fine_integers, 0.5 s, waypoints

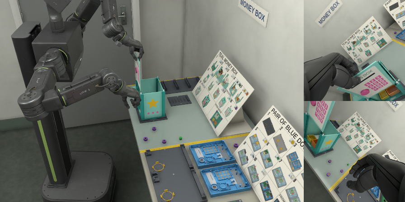R 433 -329 257, 0 0 -100, 88 48 0, 15, tips 13 25 104, 20 53 106, 5 53 105, -9 34 56, -18 33 50. L 439 -42 337, 8 2 -100, -94 -34 -9, 0, tips 12 -33 104, 20 -43 105, 5 -45 105, -8 -36 47, -18 -35 42. Base. Camera 594 -1472 1092, -5 82 -58, 100 5 -2
43281,-32944,25745,15989,27042,-58,1510,1255,2531,10448,2011,5342,10568,539,5259,10513,-862,3415,5555,-1819,3313,5019,43934,-4217,33723,-25172,17641,-878,0,1216,-3257,10385,1987,-4295,10523,481,-4468,10451,-814,-3565,4702,-1841,-3539,4245,0,0,0

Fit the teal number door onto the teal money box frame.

43277,-32943,25747,15991,27040,-53,1559,1252,2540,10449,2015,5346,10567,542,5274,10520,-864,3413,5558,-1796,3323,5022,43921,-4164,32056,-25241,17678,-997,5,1375,-4447,9925,1826,-3677,10287,457,-4132,10293,-825,-3489,4764,-1816,-3542,4240,8,9,-4
